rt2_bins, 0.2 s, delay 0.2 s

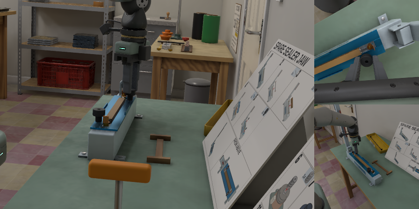R 475 154 100, 0 0 -100, 34 94 0, 25. Base. Camera 624 -1091 360, -6 97 -23, 99 8 7

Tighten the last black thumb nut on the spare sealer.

0 128 128 128 126 128 60 255 128 128 128
